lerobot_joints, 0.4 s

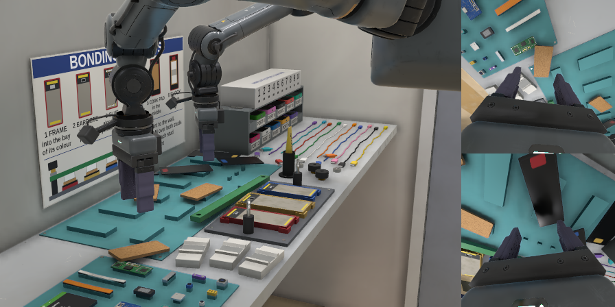R joints 92 20 -118 75 -65 9 -67, 558 -160 59, -1 0 -100, 55 -84 -1, 74. L joints 108 56 -126 109 -67 3 15, 443 341 112, 0 0 -100, 82 -57 0, 67. Torso joints 587. Base. Camera -133 1186 476, 40 -87 -27, -91 -42 0
{"right_j1.pos": 92.3, "right_j2.pos": 20.2, "right_j3.pos": -117.5, "right_j4.pos": 75.0, "right_j5.pos": -65.1, "right_j6.pos": 9.4, "right_j7.pos": -67.1, "right_grip.pos": 78, "left_j1.pos": 107.7, "left_j2.pos": 56.2, "left_j3.pos": -126.0, "left_j4.pos": 108.6, "left_j5.pos": -67.1, "left_j6.pos": 2.9, "left_j7.pos": 15.1, "left_grip.pos": 72, "t1.pos": 586.7, "forward.pos": 0.0, "left.pos": 0.0, "turn_left.pos": 0.0}

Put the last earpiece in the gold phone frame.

{"right_j1.pos": 90.3, "right_j2.pos": 15.7, "right_j3.pos": -120.9, "right_j4.pos": 63.1, "right_j5.pos": -62.6, "right_j6.pos": 13.8, "right_j7.pos": -78.1, "right_grip.pos": 78, "left_j1.pos": 107.4, "left_j2.pos": 56.1, "left_j3.pos": -126.1, "left_j4.pos": 108.4, "left_j5.pos": -66.8, "left_j6.pos": 2.8, "left_j7.pos": 15.0, "left_grip.pos": 72, "t1.pos": 589.8, "forward.pos": 0.1, "left.pos": -0.2, "turn_left.pos": 0.0}
